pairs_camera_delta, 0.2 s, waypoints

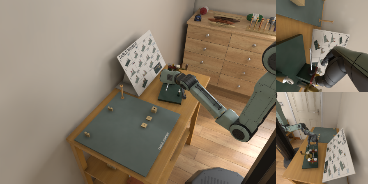R 201 -96 1392, 24 -19 95, -96 -17 21, 28, tips 20 24 149, 20 89 150, 8 53 89, -13 49 79. Base. Camera 976, -2 -75 -66

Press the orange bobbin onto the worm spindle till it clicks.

position x=+0 y=+0 z=+0 rotation rx=+0.0 ry=+0.2 rz=+0.2 grip=-1 thumb thumb_x=+0 thumb_y=+1 thumb_z=+0 index index_x=+0 index_y=+0 index_z=+0 middle middle_x=+0 middle_y=+0 middle_z=+0 ring ring_x=+0 ring_y=+0 ring_z=+0 | base forward=+0 left=+0 turn_left=+0.0
